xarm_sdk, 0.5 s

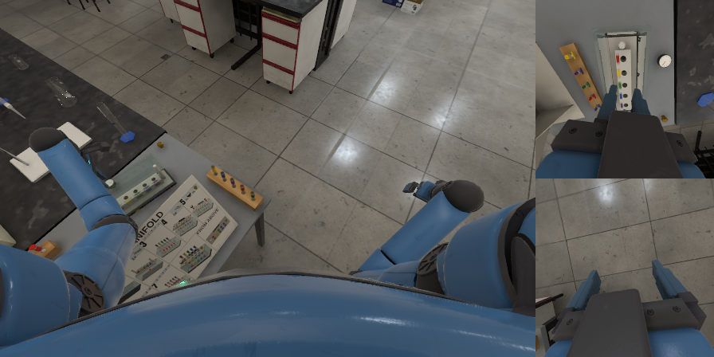R 357 -528 226, 37 -30 -88, -63 -78 0, 94. L 498 559 196, -1 4 -100, 90 44 1, 29. Base. Camera 95 -3 885, 48 -3 -88, -6 -100 0
right.set_servo_cartesian([356.8, -528.2, 225.6, 179.7, -28.4, -38.9])
right.set_gripper_position(850)
left.set_servo_cartesian([497.7, 558.8, 195.7, 179.5, -2.2, 116.3])
left.set_gripper_position(260)
base.move(0.0, 0.0, 0.0)

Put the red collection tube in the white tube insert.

right.set_servo_cartesian([357.1, -528.7, 225.2, 179.7, -28.3, -38.9])
left.set_servo_cartesian([578.9, 433.2, 207.9, 179.6, -7.9, 86.0])
base.move(0.0, 0.1, 0.0)
